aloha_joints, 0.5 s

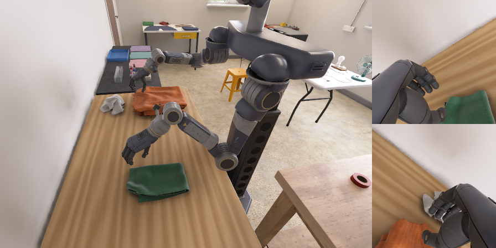R joints 82 65 -83 106 52 -63 22, 500 -353 983, 9 0 -100, 100 -1 9, 30, tips 15 25 124, 21 69 125, 4 69 125, -12 70 122, -27 71 109. L joints 4 19 -15 111 -10 -86 18, 516 167 966, 15 2 -99, -98 -15 -15, 35, tips 15 -22 124, 21 -72 125, 4 -73 125, -13 -73 121, -28 -75 109. Torso joints 616. Base. Camera 448 661 1507, -19 -76 -62, -98 22 4
[0.062, 0.331, -0.266, 1.945, -0.179, -1.508, 0.320, 0.37, 0.015, -0.022, 0.124, 0.021, -0.072, 0.125, 0.004, -0.073, 0.125, -0.013, -0.073, 0.121, -0.028, -0.075, 0.109, 1.432, 1.134, -1.452, 1.842, 0.913, -1.099, 0.380, 0.31, 0.015, 0.025, 0.124, 0.021, 0.069, 0.125, 0.004, 0.069, 0.125, -0.012, 0.070, 0.122, -0.027, 0.071, 0.109, 0.616, 0.000, 0.000, 0.000]

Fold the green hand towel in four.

[0.026, 0.405, -0.252, 1.746, -0.329, -1.574, 0.606, 0.36, 0.015, -0.021, 0.124, 0.021, -0.072, 0.125, 0.004, -0.071, 0.125, -0.013, -0.073, 0.121, -0.027, -0.075, 0.109, 1.433, 1.133, -1.453, 1.842, 0.913, -1.098, 0.379, 0.31, 0.015, 0.025, 0.124, 0.021, 0.070, 0.125, 0.004, 0.069, 0.125, -0.013, 0.069, 0.121, -0.027, 0.071, 0.109, 0.617, 0.000, 0.000, 0.000]
